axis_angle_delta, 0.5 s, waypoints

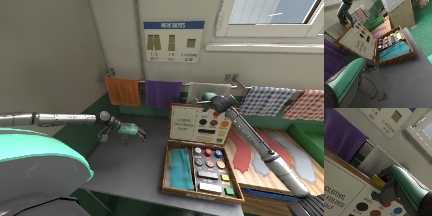R 645 44 363, 40 12 -91, 87 28 42, 33, tips 15 24 124, 21 72 125, 4 71 125, -13 72 122, -27 73 109. L 355 339 214, 5 -8 -100, -62 78 -9, 80, tips 15 0 125, 21 -94 126, 4 -94 125, -13 -95 122, -27 -93 108. Base. Head 26 35. Camera 80 38 719, 73 36 -58, 44 -90 0

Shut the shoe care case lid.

right position: -0.1 0.0 0.1; rotation: 0.38 0.92 -0.04 0.2; gripper: 3.2; thumb: 0.0 -0.1 0.0; index: 0.0 -0.3 -0.1; middle: 0.0 0.0 0.0; ring: 0.0 -0.2 -0.1; little: 0.0 0.0 0.0
left position: 0.0 0.0 0.0; gripper: 8.0; thumb: 0.0 0.0 0.0; index: 0.0 0.0 0.0; middle: 0.0 0.0 0.0; ring: 0.0 0.0 0.0; little: -0.1 -0.2 -0.1
base: 0.0 0.0 0.0
